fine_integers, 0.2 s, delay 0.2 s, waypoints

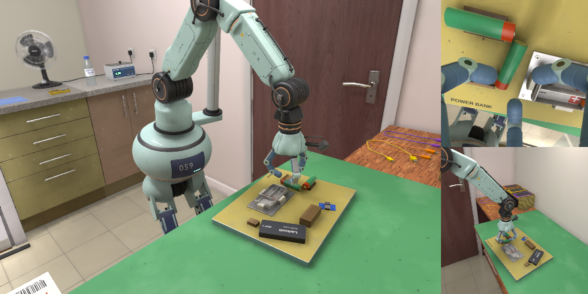R 482 120 49, 0 4 -100, 6 -100 -4, 40, tips 0 -28 133, 24 14 133, -24 14 133. Camera 1038 -436 487, -79 47 -40, 53 85 -5
48249,11983,4889,-30995,-896,-15,3994,0,-2801,13261,2423,1400,13264,-2408,1412,13257

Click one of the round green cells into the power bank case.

48272,11959,3179,-31072,-2594,-551,4069,0,-2765,13262,2422,1411,13256,-2469,1420,13212
